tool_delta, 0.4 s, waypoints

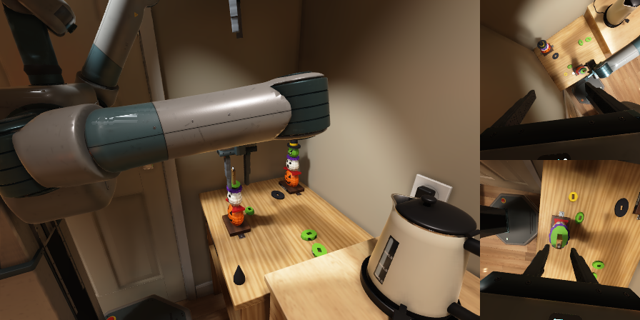R -18 369 685, 0 100 0, 95 0 33, 54. L -4 -136 914, 7 100 -1, -9 0 -100, 128. Base. Camera 577, -1 38 93, 100 3 0

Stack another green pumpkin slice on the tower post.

R391544534500500499503 L501502500500499499500 B500500500
